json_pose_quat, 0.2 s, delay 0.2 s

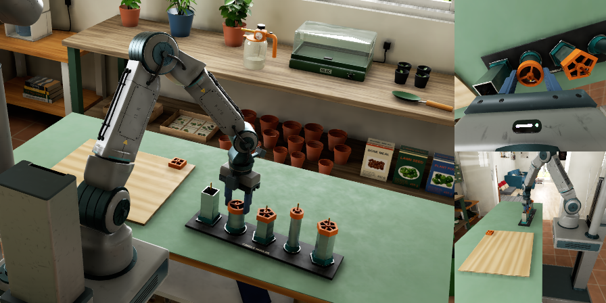R 428 -209 97, 0 0 -100, -23 -97 0, 54. Base. Camera -868 -679 1047, 81 32 -49, 40 -91 6
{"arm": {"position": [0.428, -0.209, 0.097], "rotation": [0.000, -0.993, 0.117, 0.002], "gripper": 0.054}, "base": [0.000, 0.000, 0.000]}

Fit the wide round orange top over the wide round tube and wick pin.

{"arm": {"position": [0.428, -0.209, 0.087], "rotation": [0.001, -0.993, 0.117, 0.001], "gripper": 0.044}, "base": [0.000, 0.000, -0.001]}
